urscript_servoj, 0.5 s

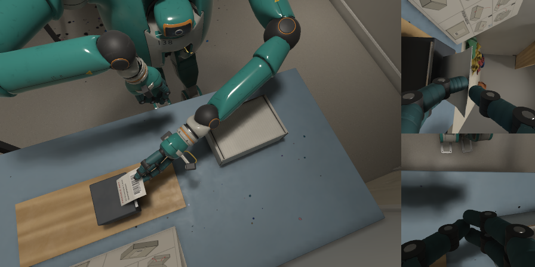R joints 81 73 -61 136 98 -77 -6, 314 -140 168, 0 23 -97, 4 97 23, 0, tips 0 -7 145, 12 3 146, -12 3 146. L joints 87 18 -86 75 -127 -3 27, 501 -269 158, 22 -95 -23, 3 -23 97, 15, tips 0 9 145, 12 -9 145, -12 -37 153. Torso joints 479. Base. Camera 644 -191 742, -29 19 -94, 44 90 4
servoj([1.4159, 1.2717, -1.0687, 2.3779, 1.7070, -1.3426, -0.1066]) # right
rq_move(255) # right
set_thumb([0.000, -0.007, 0.145]) # right
set_index([0.012, 0.003, 0.146]) # right
set_middle([-0.012, 0.003, 0.146]) # right
servoj([1.5164, 0.3225, -1.4993, 1.3059, -2.2199, -0.0528, 0.4787]) # left
rq_move(225) # left
set_thumb([0.000, 0.009, 0.145]) # left
set_index([0.012, -0.009, 0.145]) # left
set_middle([-0.012, -0.037, 0.153]) # left
set_torso([0.479])
set_base([0.000, 0.000, 0.0000])

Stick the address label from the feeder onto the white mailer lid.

set_thumb([0.000, -0.005, 0.144]) # right
set_index([0.012, 0.001, 0.146]) # right
set_middle([-0.012, 0.001, 0.146]) # right
rq_move(231) # left
set_index([0.012, -0.003, 0.146]) # left
set_middle([-0.012, -0.036, 0.153]) # left
set_base([0.000, 0.000, -0.0001])
